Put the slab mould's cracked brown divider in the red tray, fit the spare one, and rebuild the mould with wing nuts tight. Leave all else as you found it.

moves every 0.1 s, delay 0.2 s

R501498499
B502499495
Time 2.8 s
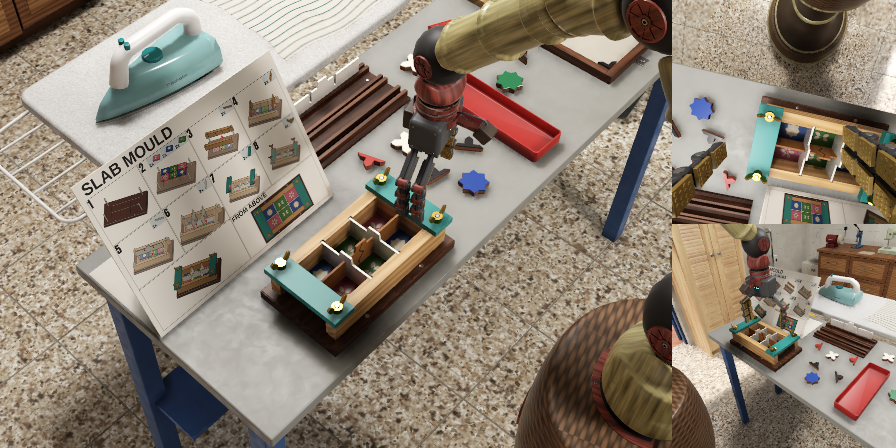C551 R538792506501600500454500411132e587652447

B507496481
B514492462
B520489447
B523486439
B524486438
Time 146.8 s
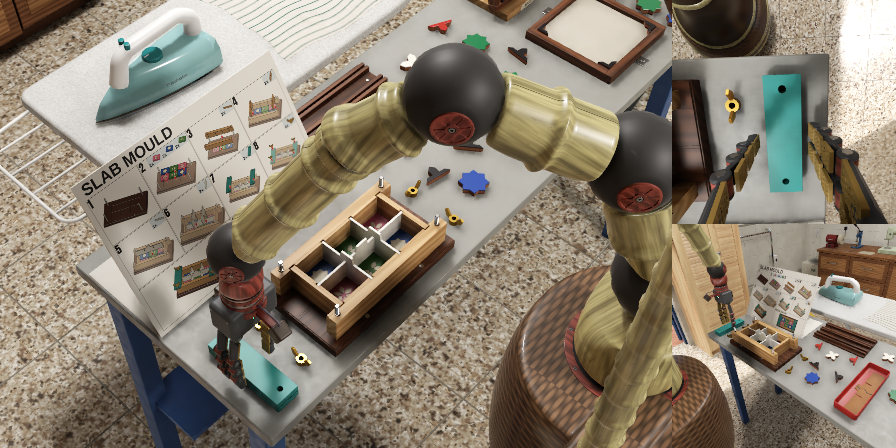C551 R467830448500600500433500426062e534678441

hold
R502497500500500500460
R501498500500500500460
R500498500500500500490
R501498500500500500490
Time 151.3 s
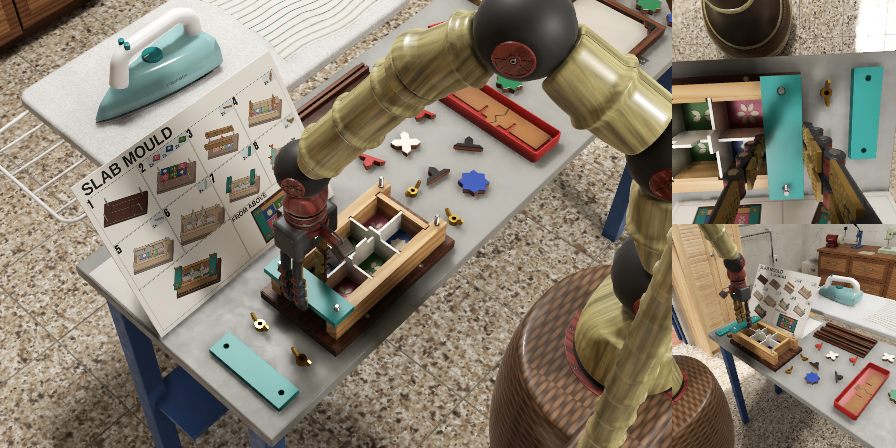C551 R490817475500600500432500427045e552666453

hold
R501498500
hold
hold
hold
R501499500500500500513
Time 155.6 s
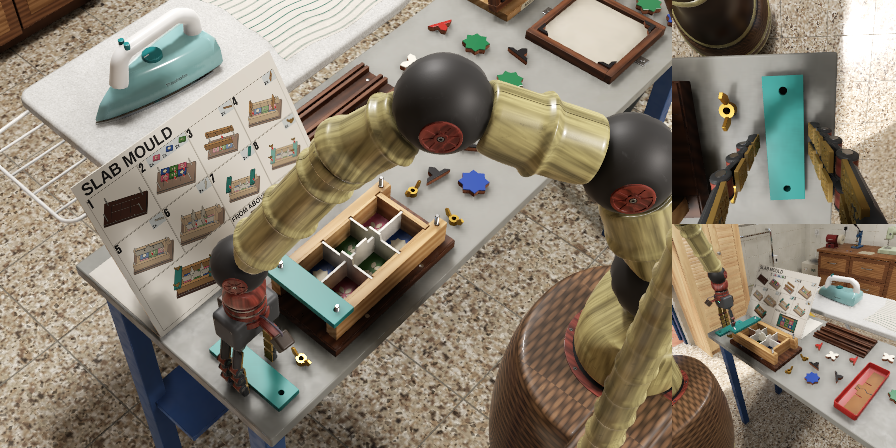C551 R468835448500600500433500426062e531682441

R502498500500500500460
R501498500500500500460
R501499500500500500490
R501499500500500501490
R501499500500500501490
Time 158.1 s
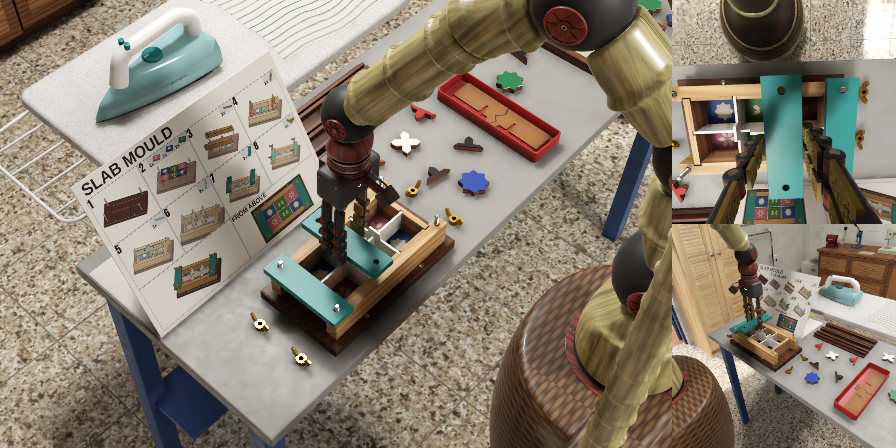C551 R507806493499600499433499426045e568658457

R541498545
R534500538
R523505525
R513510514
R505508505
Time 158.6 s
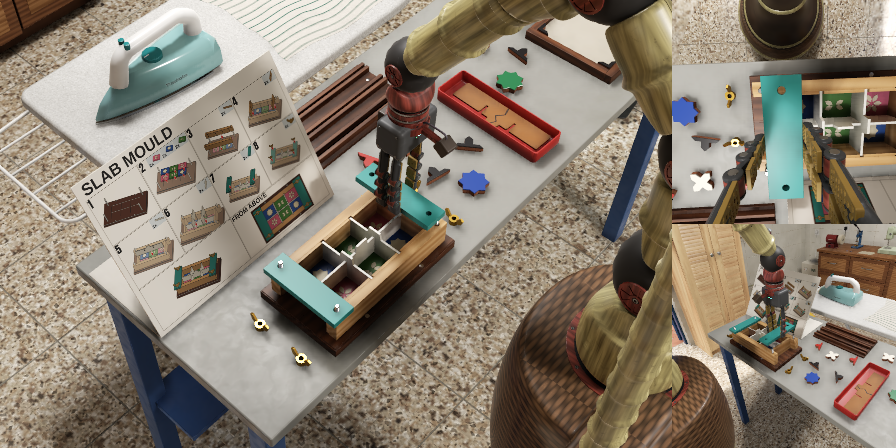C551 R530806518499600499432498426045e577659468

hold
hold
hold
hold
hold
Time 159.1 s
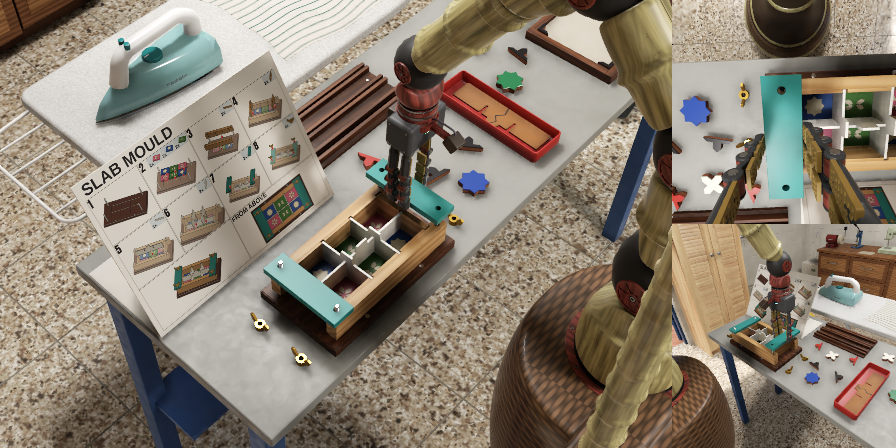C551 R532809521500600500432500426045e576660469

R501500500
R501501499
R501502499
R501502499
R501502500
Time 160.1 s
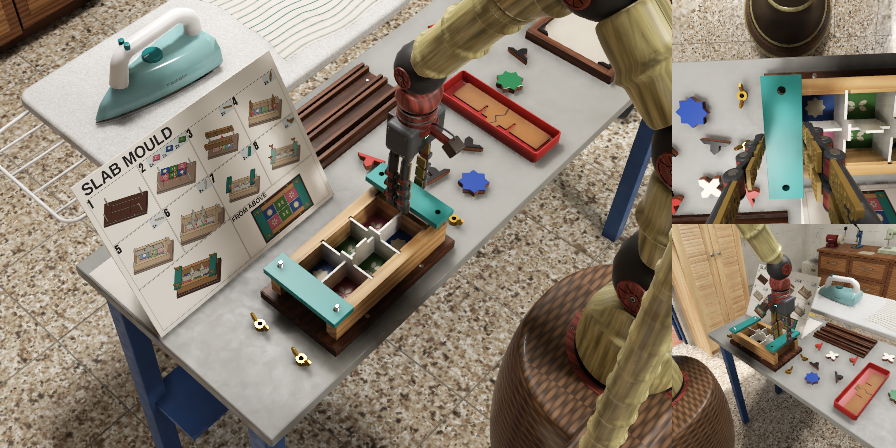C551 R532812521500600500432500426045e575661471

R501505500
R501504500
R501504499
R501504500
R501504500
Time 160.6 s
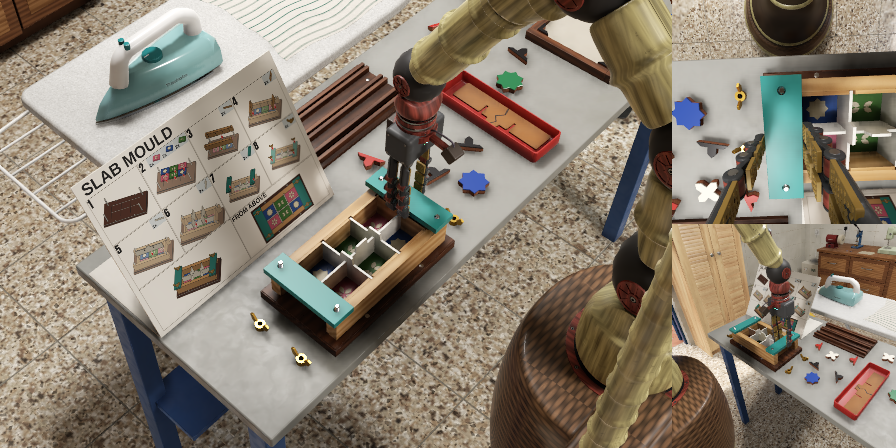C551 R532815520500600500432500426045e574662472

R501502500
hold
hold
R501498500500500500500
hold
hold
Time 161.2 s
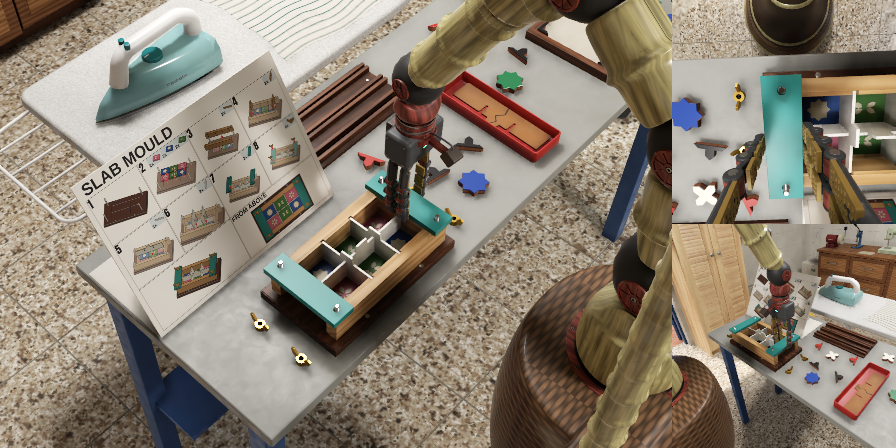C551 R532817521500600500432500426045e573663473

hold
R501499500500500500513
hold
hold
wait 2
R501498499
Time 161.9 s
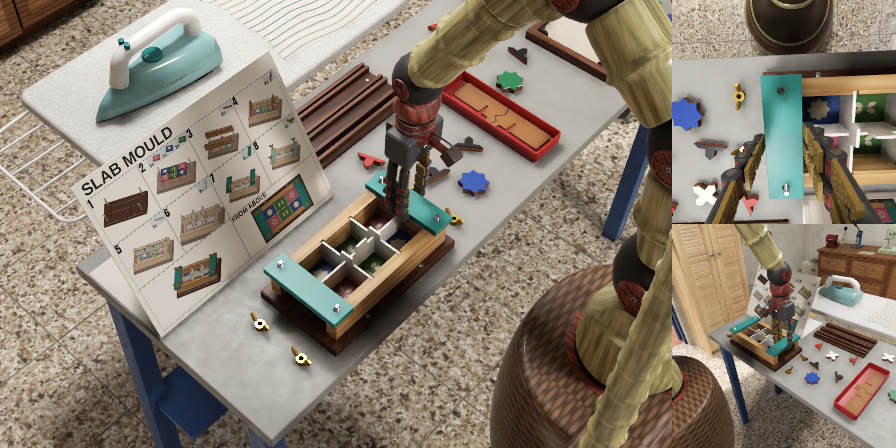C551 R532817521500600500432500426050e573663473

R501495499
R501486499
R503477500500501501476
R510475501500502501500
R521481502500503500500
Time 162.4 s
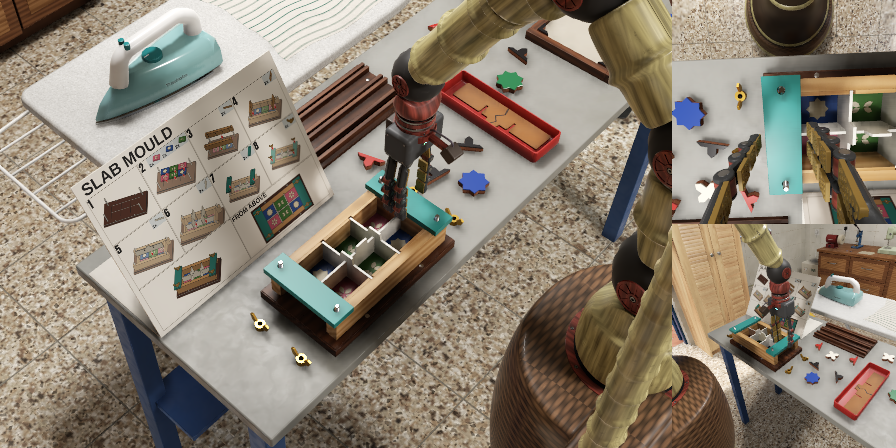C551 R532813521500600500432500426058e573662472

R537487507500504500500
R548493510500504499500
R545504509500504499500
R532516506500503499500
R516531503
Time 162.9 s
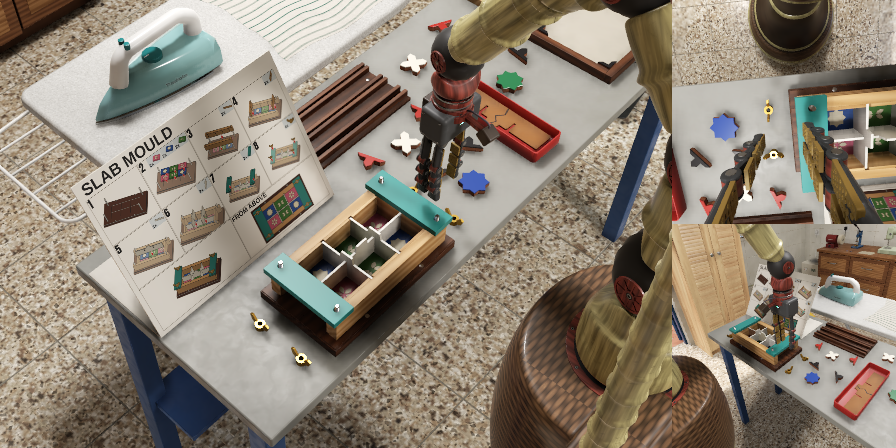C551 R548806524499600500428500431043e584657467

R506541501
R501540500
R501532499
R502516498
R502504498
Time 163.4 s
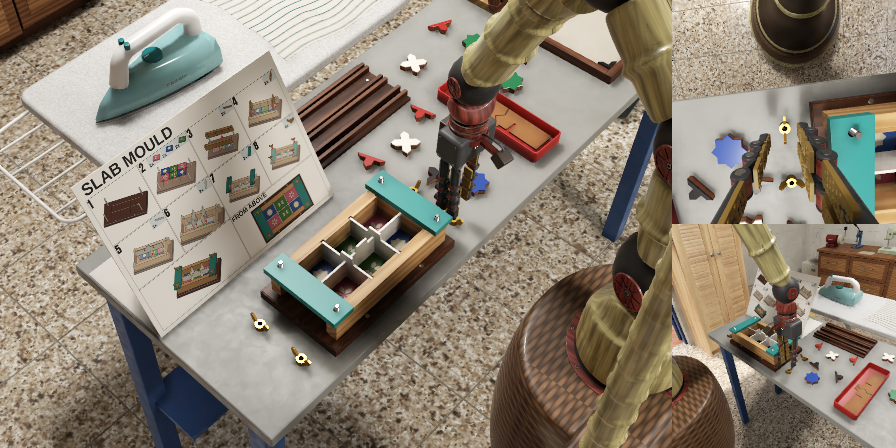C551 R554825525500600500426500432034e580666480

hold
hold
hold
hold
R500499499
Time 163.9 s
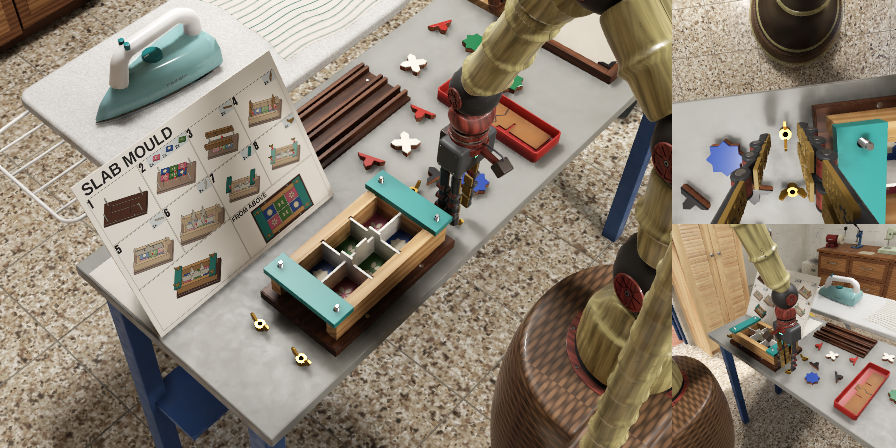C551 R554827525500600500426500432034e580666480

hold
R500498499
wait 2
R500500499500500500497
R501507499500500500497
R501515499500500500497
R501518499
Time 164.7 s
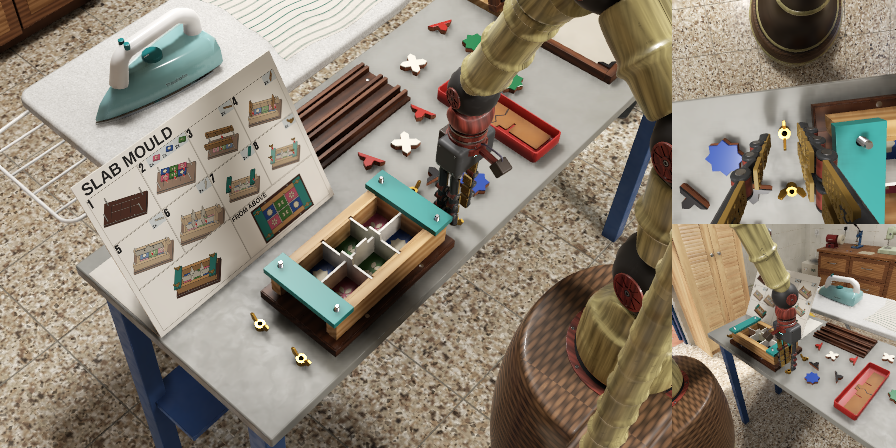C551 R554827525500600500426500432034e580666480

R501516500500500500466
R501508500
R501502499
hold
hold
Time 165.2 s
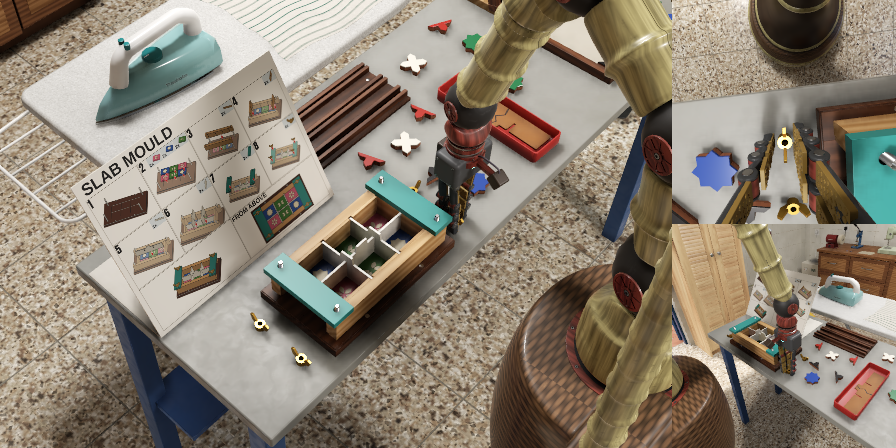C551 R554834525500600500427500432020e577671485

hold
hold
hold
R501497499
R501487499
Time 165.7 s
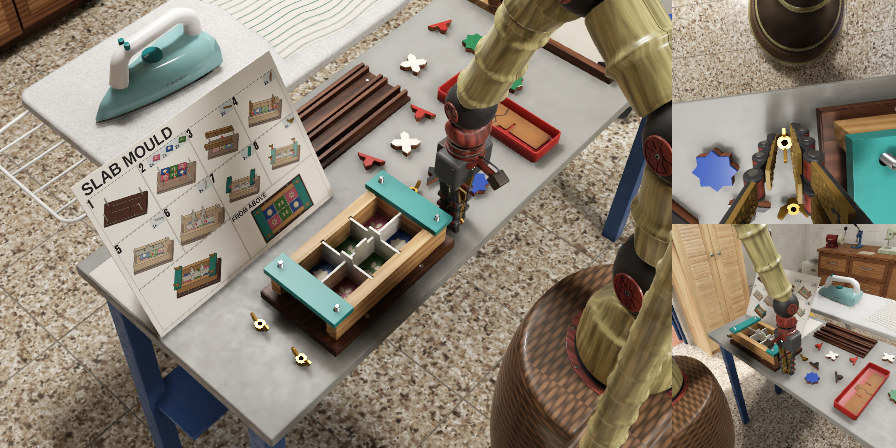C551 R554835525500600500426500432015e577671485

R500474499500498501500
R500462499500489501500
R501455499500479500500
R500454499500467499500
R499457498500457499500
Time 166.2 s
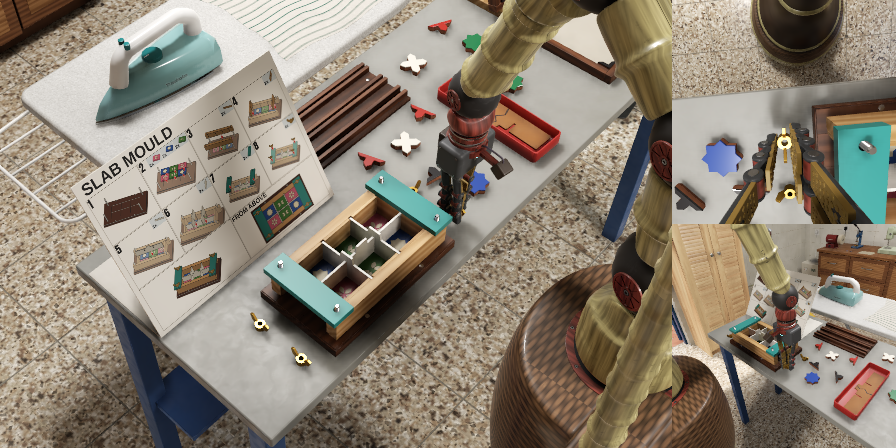C551 R554823525499600500434500425015e582663476

R494465492500452500500
R489474484500452500500
R482485475500452500500
R477493469500453500500
R477499469500455500500
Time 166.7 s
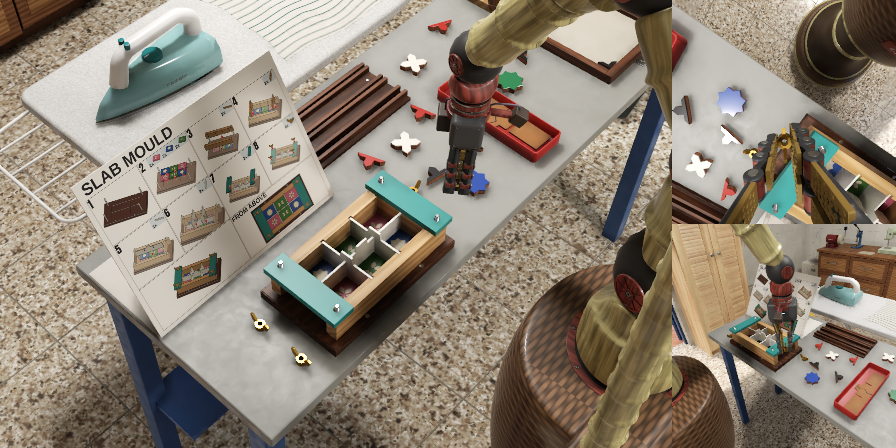C551 R551807522500600501498501400015e587656465

R480502472499461500500
R487507482499475500500
R494511491499488501500
R499508497
hold
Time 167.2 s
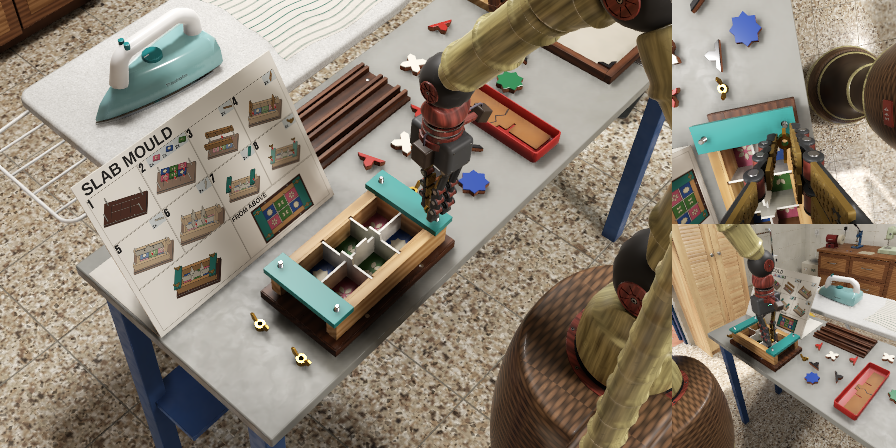C551 R540807507501600500565500424015e582655460

hold
hold
hold
hold
R502499500
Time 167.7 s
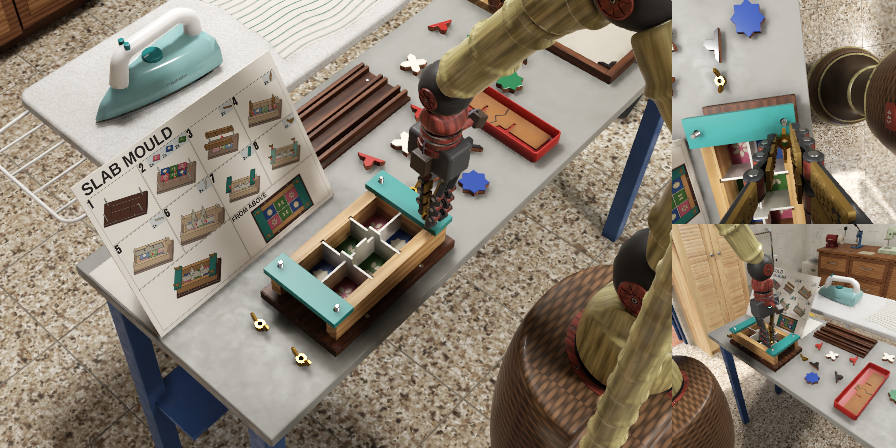C551 R540809507500600500567500425015e582656461

hold
hold
hold
R506499504
R511500508
R510501507
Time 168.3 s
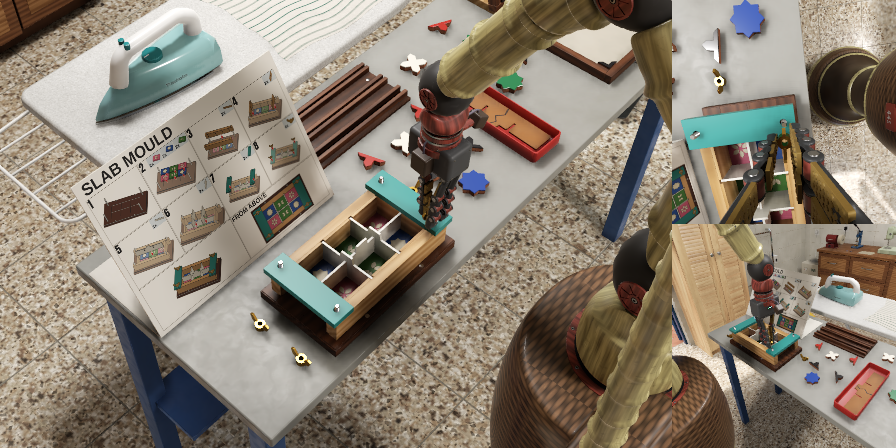C551 R540809507500600500566500425015e582656461

R507502504
R503503501
R501504500
R501505499
R501505500501503500500
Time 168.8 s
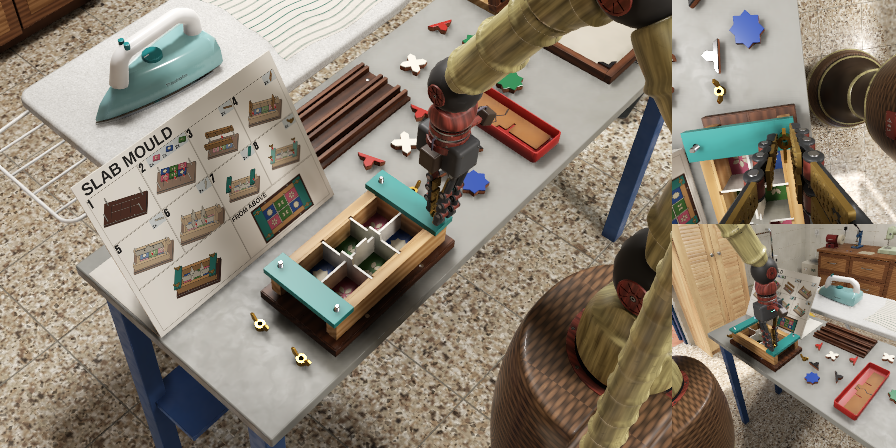C551 R544810510500600500566500425015e583656463

R501504500500521500500
R502501499500541500500
R502499499500551500500
R502499499499553500500
R502499499499553500500
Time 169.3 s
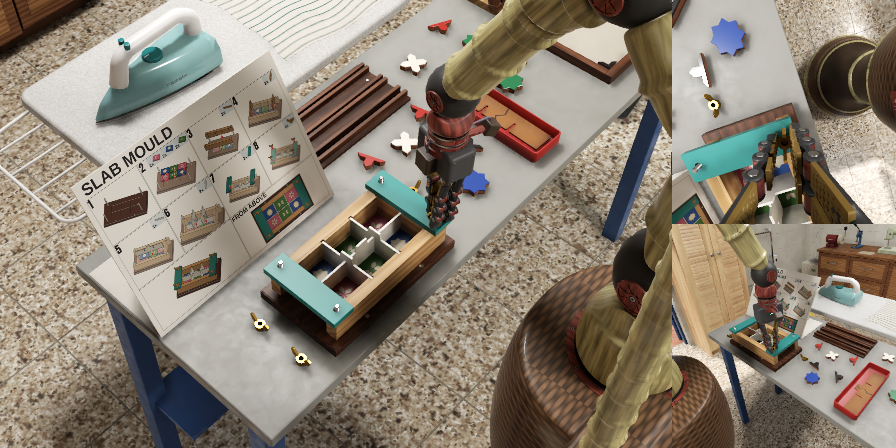C551 R543813510500600501542500409015e582657464

R501499499500553500500
R501499499500553500500
R501499499499553501500
R501499499499553501500
R501499499500553500500
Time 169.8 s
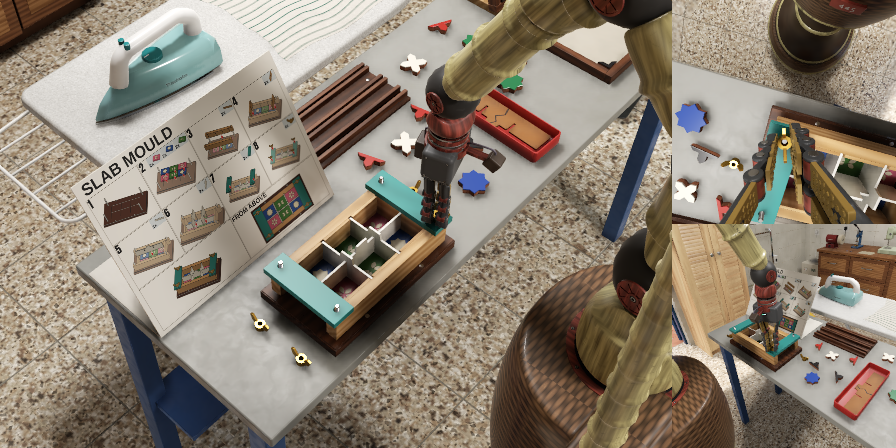C551 R544813510500600501450501413015e582657464

R501499499500553500500
R500499499499549501500
R500499499500531501500
R500499499500512500500
hold
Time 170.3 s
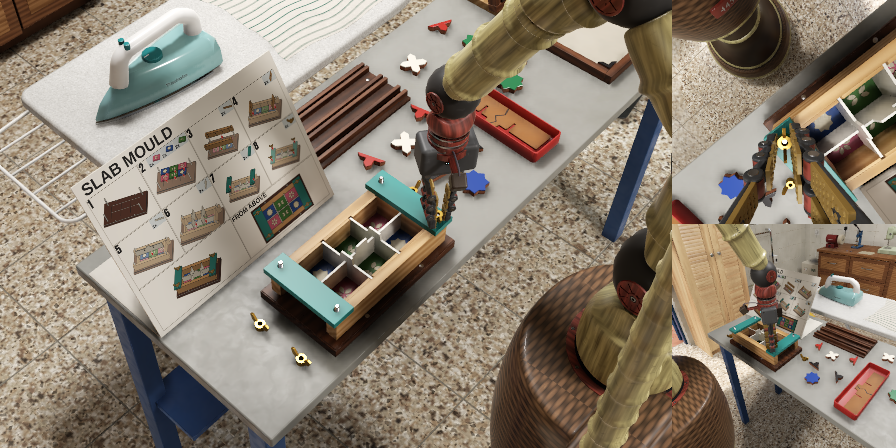C551 R544813510500600500400500495015e581657464

hold
R501499499500500500500
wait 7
R501498499500500500510
R501499499500500500509
hold
hold
hold
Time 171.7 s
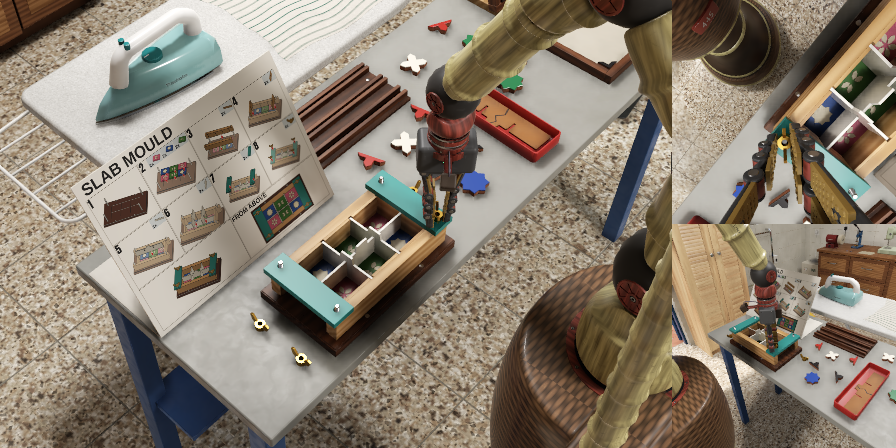C551 R544813510500600501400500500015e582657464

hold
R501498500500500500478
R501492501
R500482500500500501500
R504478500
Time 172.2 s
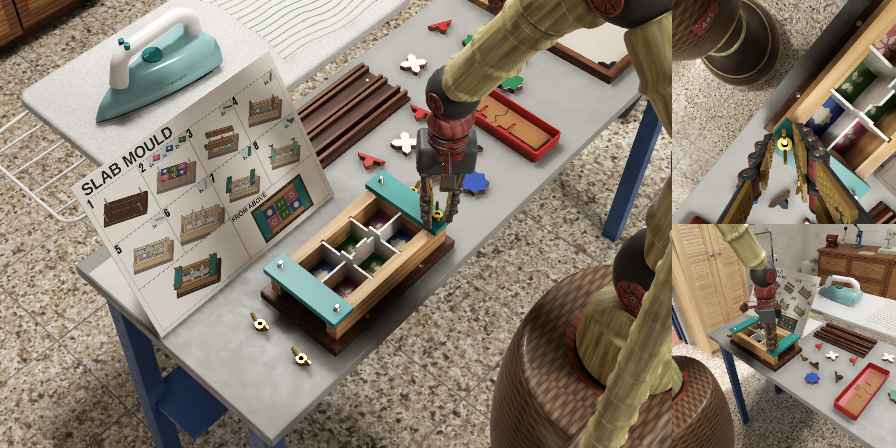C551 R544813509501600500400501500018e582657463

R509479499
R517489498
R520498501500499500500
R516509502
R507516502
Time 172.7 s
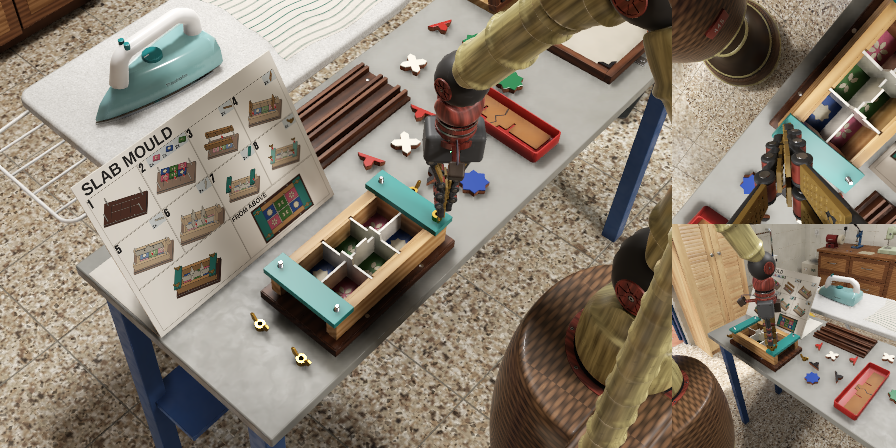C551 R547806509499600501400499500000e587654459

R500514492
R495506476
R490499471
R483498478
R478498494
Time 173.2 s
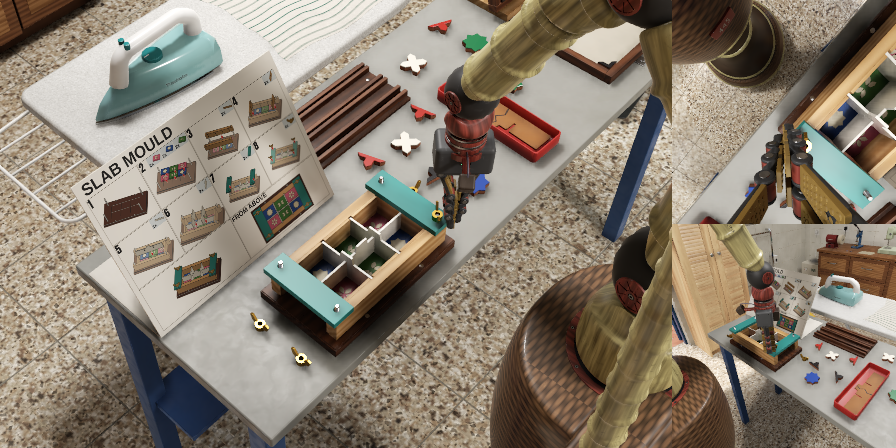C551 R549811504500600500400500499000e586655458

R476499508
R479499520
R486499526
R496498529
R506498529
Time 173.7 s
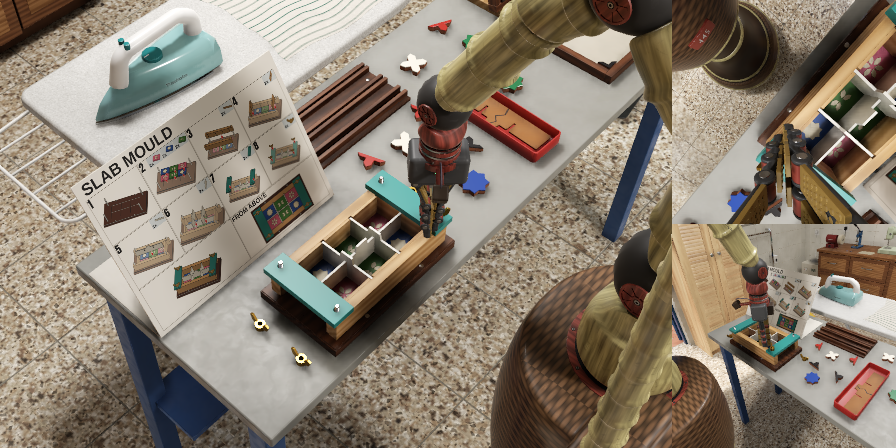C551 R539811504501600500400501499000e580656461

R514498527
R521499521500499500500
R525499510
R525499498
R522499484
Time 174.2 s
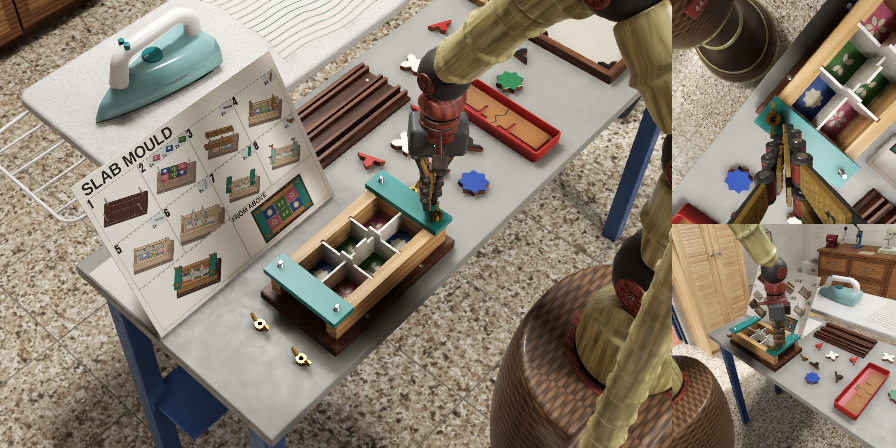C551 R542811518500600499400500499000e580658468

R517499472
R508499465
R498499462
R487499470
R480499481500499500500
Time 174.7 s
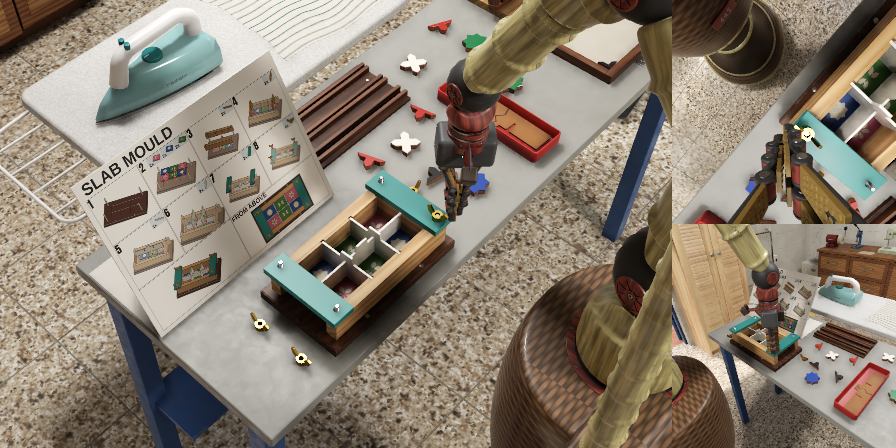C551 R551812509500600500400500499000e586656462

R476499494
R476499507
R480499518
R486498526
R495498529
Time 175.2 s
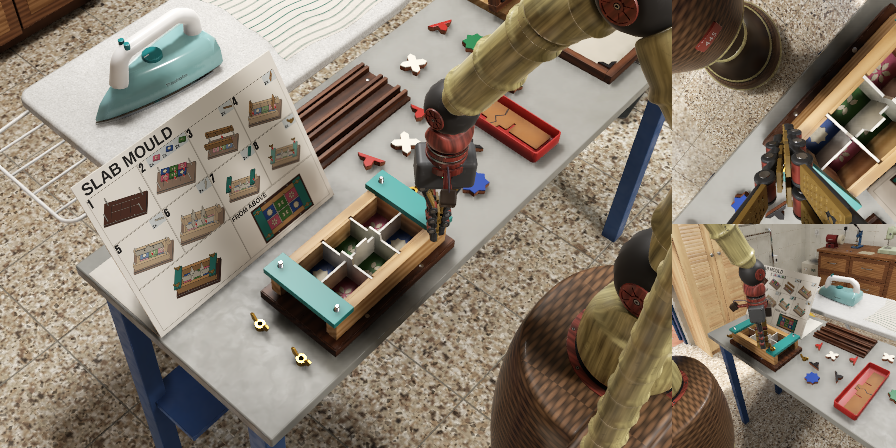C551 R541812502501600501400501498000e582656459

R505499529
R514498527
R522498521
R525498511
R525499498
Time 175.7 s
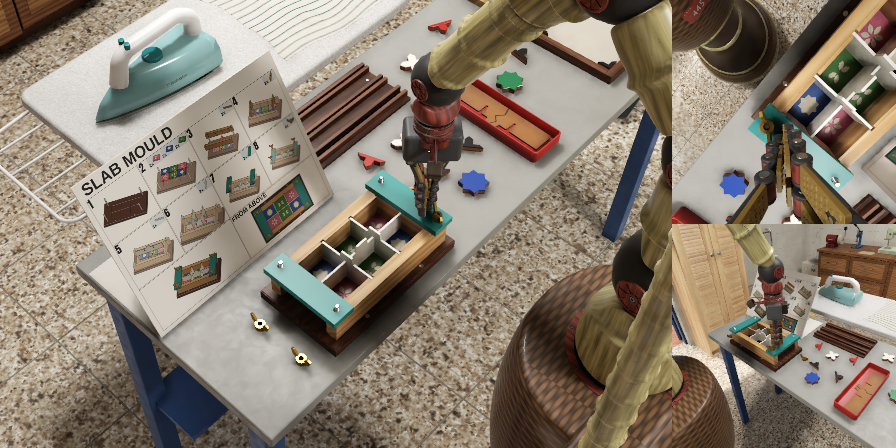C551 R540812517500600499400500498000e580659468

R522499484
R517500472
R508499465
R498499462500499499500
R488499470
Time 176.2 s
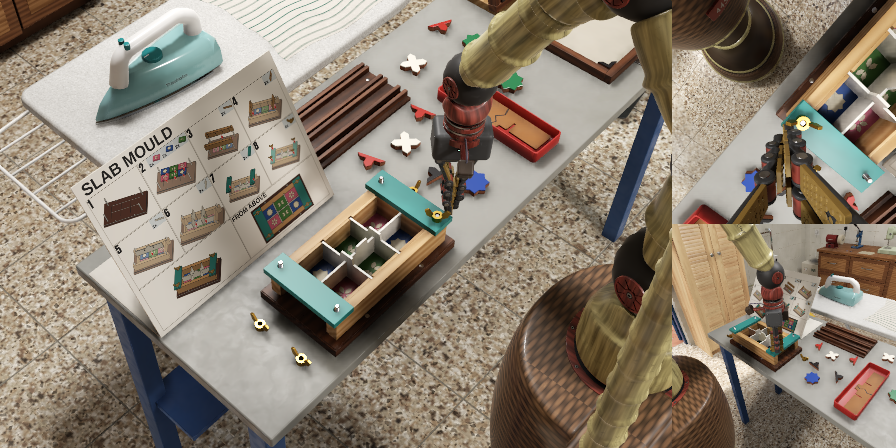C551 R550812514499600500400499498000e585656464

R481499480
R477499494
R475499507
R479499518
R485499525
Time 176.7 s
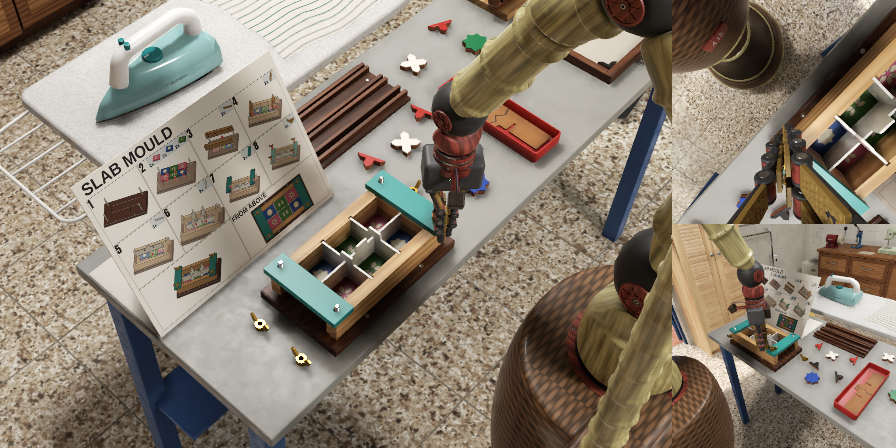C551 R544812501501600501400501497000e583655458

R495498529
R505498530
R514498527500499501500
R521499521
R524499511
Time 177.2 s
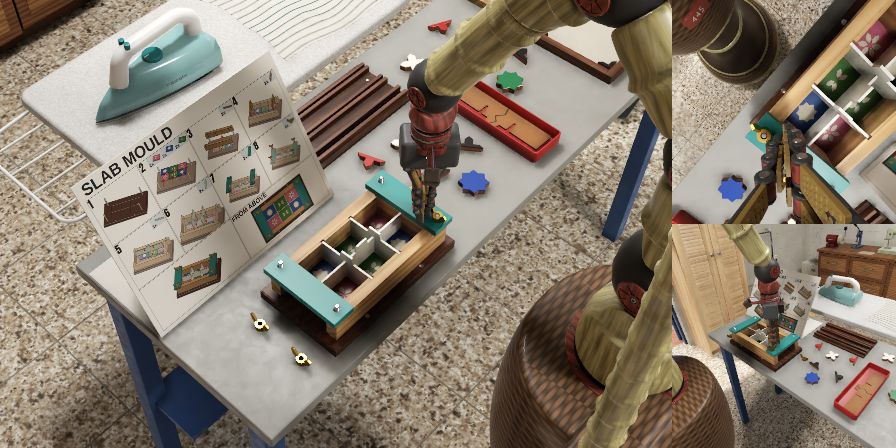C551 R538812515500600500400500497000e579659468

R525499499
R522499484
R518499472
R509499465
R499499462
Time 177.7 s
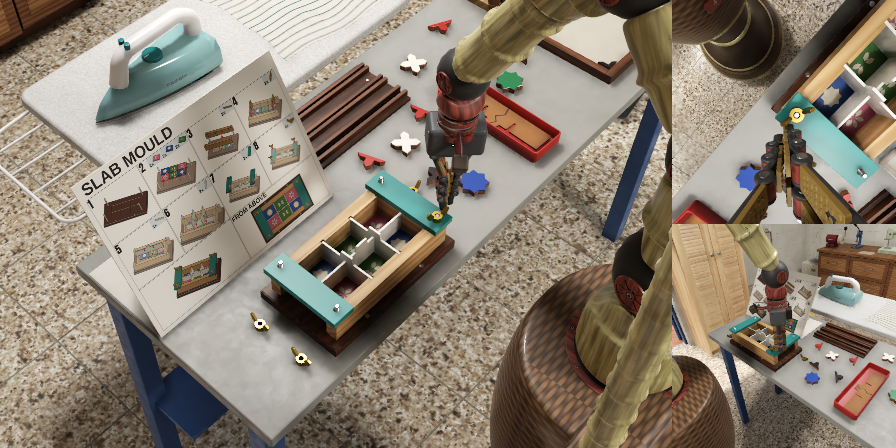C551 R549812517499600500400499497000e584657467

R488499469
R481499480
R477499494
R475499507
R479499518
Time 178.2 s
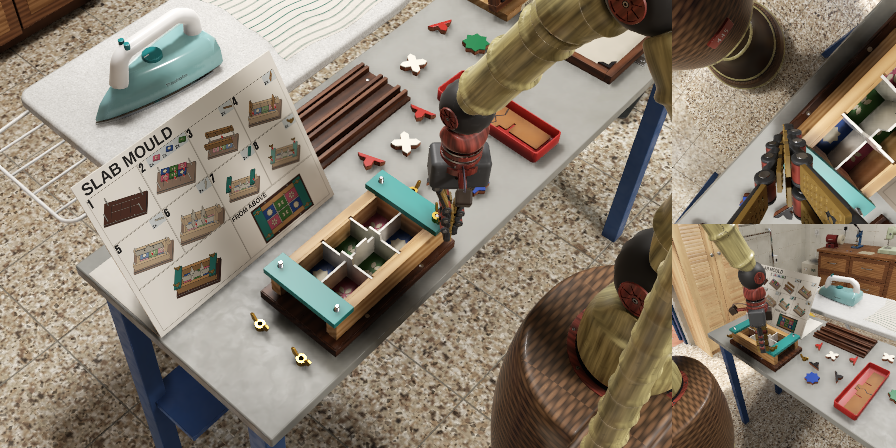C551 R546812500501600501400501496000e583656459

R485498525500499501500
R495498529
R504499530
R513499526
R521498520
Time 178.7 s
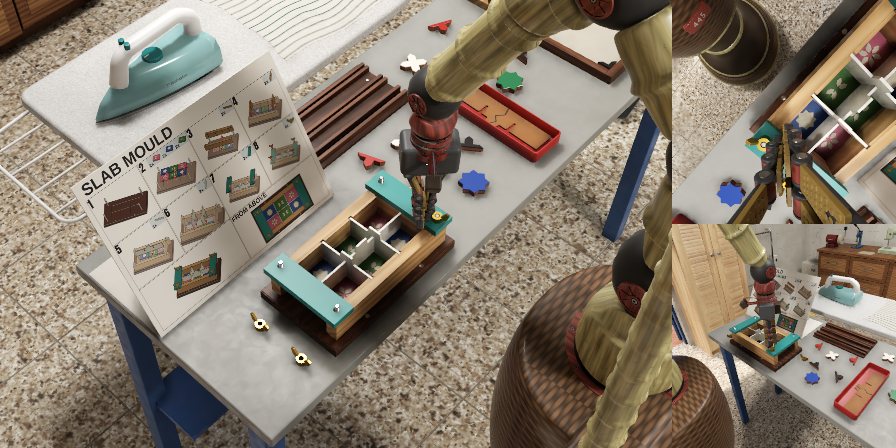C551 R537812511500600500400500496000e578659466

R519492512
R510482504501500500532
R502481493501506500500
R500488482500515500500
R501496477499520499500
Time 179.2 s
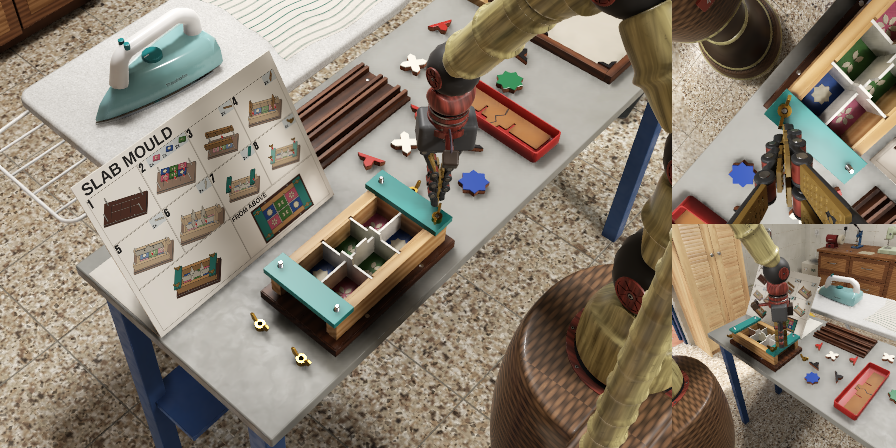C551 R544808519499600500400499497000e583656465

R501498479500519500500
R501498486500513500500
R501498493
hold
R501499500
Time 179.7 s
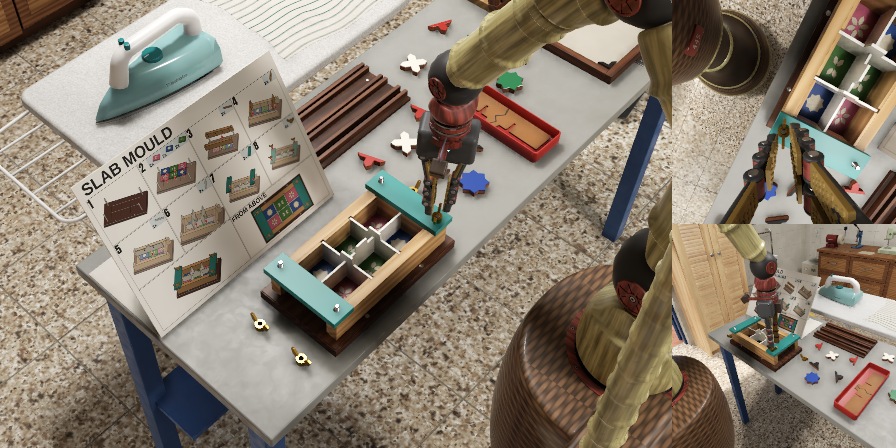C551 R544806510500600501403500524019e585654460

hold
R501503500500503500500
R501511499500507500500
R501516499500507500500
R501516500
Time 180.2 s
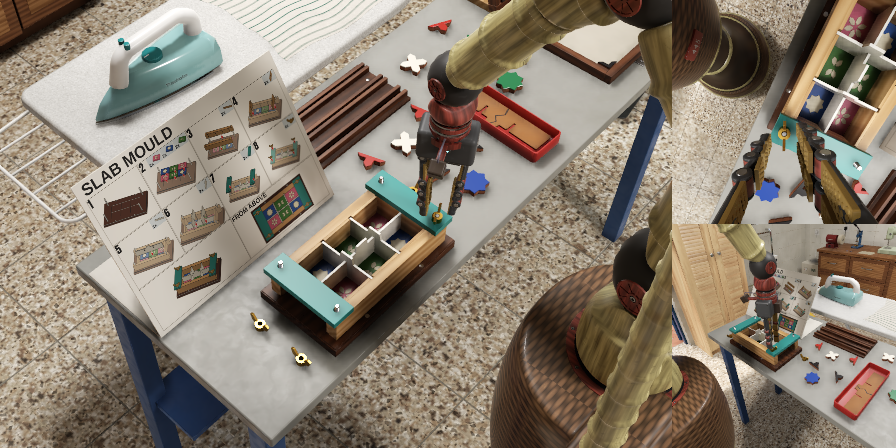C551 R544807510500600500403500526032e584655460

R501511500
hold
R502499499
R502499499500500500468
hold
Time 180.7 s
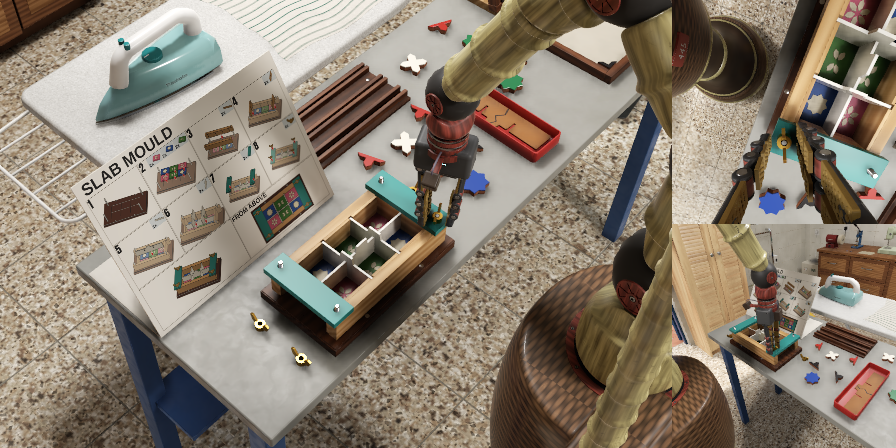C551 R544814510500600500405500532032e581658464

hold
hold
R501499500
hold
hold
